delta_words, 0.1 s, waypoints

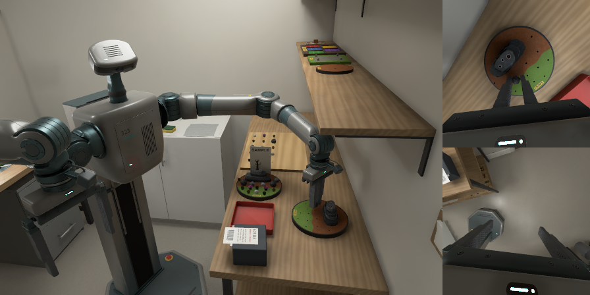R -332 459 479, 0 100 0, -55 0 -83, 128. L 325 725 937, 0 100 1, -80 1 -61, 25. Base. Camera 780, -3 44 90, 100 6 0

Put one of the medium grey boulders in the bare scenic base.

R right 0 tipaway 0 L down 6 near 3 tipaway 0 close 3 B500500500
